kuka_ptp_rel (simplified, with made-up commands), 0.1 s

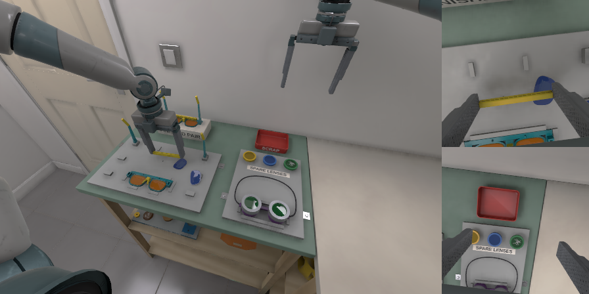R joints 114 10 -101 57 -67 97 -134, 722 -66 267, 0 0 -100, 0 -100 0, 128. L joints -45 133 25 116 111 -51 47, 528 354 43, 0 -6 -100, 6 -100 6, 109. Torso joints 662. Base. Camera 135 26 520, 69 21 -69, 30 -96 0

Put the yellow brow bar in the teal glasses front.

R: PTP_REL {A1 -0.02, A2 -0.01, A3 0.00, A4 -0.05, A5 -0.01, A6 0.00, A7 -0.04}
L: PTP_REL {A1 1.64, A2 -1.06, A3 -1.55, A4 3.12, A5 -2.77, A6 -0.20, A7 2.25}
L: GRIP(103.0)
